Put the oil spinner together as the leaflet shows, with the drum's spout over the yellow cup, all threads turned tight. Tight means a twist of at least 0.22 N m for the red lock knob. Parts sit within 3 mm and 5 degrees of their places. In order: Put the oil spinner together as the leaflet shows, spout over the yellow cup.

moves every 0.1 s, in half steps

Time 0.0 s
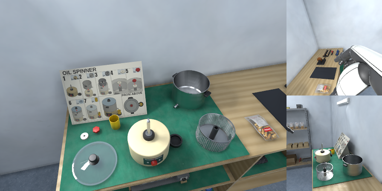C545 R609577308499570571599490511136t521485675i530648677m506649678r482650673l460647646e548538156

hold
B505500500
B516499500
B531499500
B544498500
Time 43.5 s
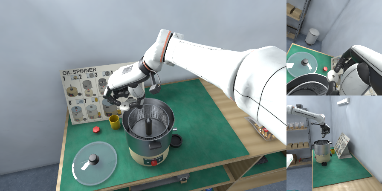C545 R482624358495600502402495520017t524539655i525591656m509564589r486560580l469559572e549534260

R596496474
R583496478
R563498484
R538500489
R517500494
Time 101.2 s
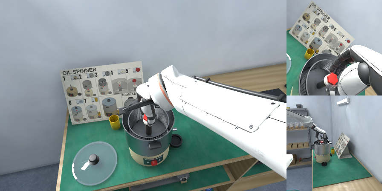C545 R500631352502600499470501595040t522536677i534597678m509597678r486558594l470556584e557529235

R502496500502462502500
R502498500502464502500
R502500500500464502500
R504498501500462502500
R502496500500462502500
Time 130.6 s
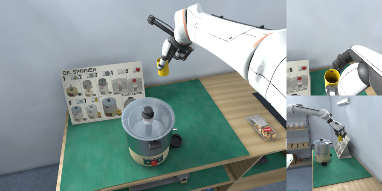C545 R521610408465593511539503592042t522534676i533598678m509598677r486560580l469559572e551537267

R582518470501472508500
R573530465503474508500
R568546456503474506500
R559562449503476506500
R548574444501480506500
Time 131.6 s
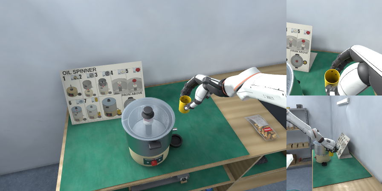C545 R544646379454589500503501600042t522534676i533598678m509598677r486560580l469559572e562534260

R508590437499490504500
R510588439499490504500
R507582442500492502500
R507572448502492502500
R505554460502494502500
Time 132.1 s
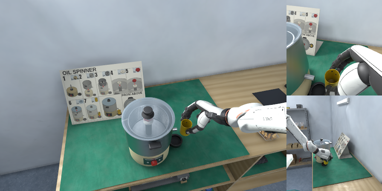C545 R546668364451587497495500600042t521534676i533598678m509598677r486560580l469559572e566536266

R505536474500496502500
R502516486
R501504494
hold
hold
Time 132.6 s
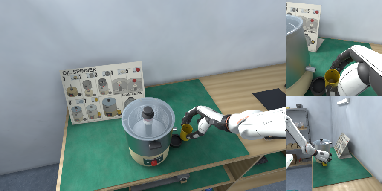C545 R546671361450587496493501600042t522534676i533598678m509598677r486560580l469559572e568537268

hold
hold
R498498500
hold
R498500498
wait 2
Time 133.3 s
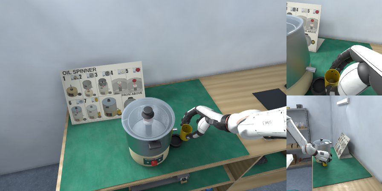C545 R546672361450587496493501600042t522534676i533598678m509598677r486560580l469559572e567537268

R487498494
R471498490502500500500
R461496487
R459496487
R463502487
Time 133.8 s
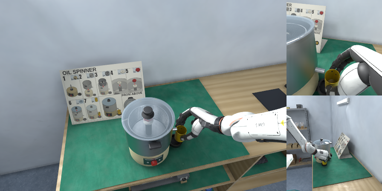C545 R538671359450587497494500600042t522534676i533598678m509598677r486560580l469559572e564536266

R473508491
R487512494
R496516498
R500516500502500500500i499492498r499501499
R500516500
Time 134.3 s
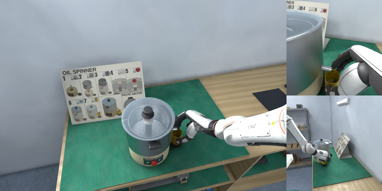C545 R534675358451587497493500600042t522534676i533598678m509598677r486560579l469559572e564537269

R500508498
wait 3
Rt500507499i500496499m500497499
Rt499500500i500499500m500499500
Rt500499500i500501500m500501500
Rt500499500i500502500m500502500
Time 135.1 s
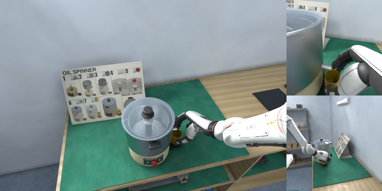C545 R534676358451587497493499600045t522533676i534599678m509599678r485561579l469560572e564538269

Rt500498500i500502500m500502500
Rt500497500i500503500m500503500
Rt500495500i500505500m500505500r500500504l501498505
Rr500498505
Rt500498500r500497510l501497508
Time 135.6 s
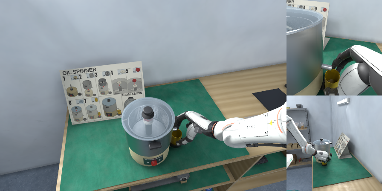C545 R534676358451587497493499600056t521528676i534605678m509605678r485559584l469557576e564538270

Ri500501500l500499505
R506492499r500500505l500500504
R514478500r500500503l501500502
R522460499r500500503l501500502
R530444500l501500502
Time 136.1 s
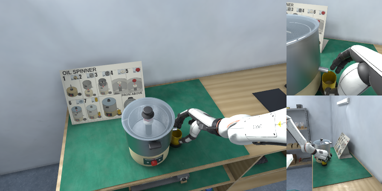C545 R538670358450587498494499600056t521527676i534605678m509605678r486558592l469556583e564536266

R540432501r500500502l500500502
R548426504
R554424507l501499501
R557424509
R555430509
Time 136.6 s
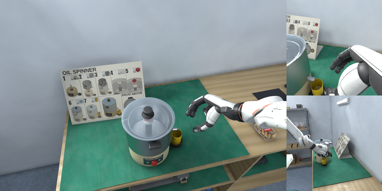C545 R551650361450587498494498600056t521527676i534605678m509606678r486557594l470555585e565532253

R549438508
R539450507498498500500
R528462506
R518476502
hold
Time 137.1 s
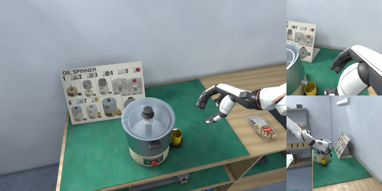C545 R559640362450587497493499600056t521527676i534605678m509606678r486557594l470555585e565531250

hold
hold
hold
hold
hold
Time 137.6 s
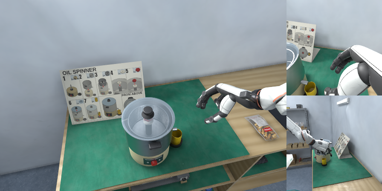C545 R559640362450587497493499600056t521527676i534605678m509606678r486557594l470555585e565531250

hold
hold
hold
hold
hold
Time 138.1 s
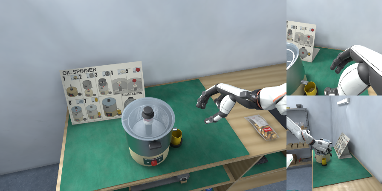C545 R559640362450587497493499600056t521527676i534605678m509606678r486557594l470555585e565531250

done
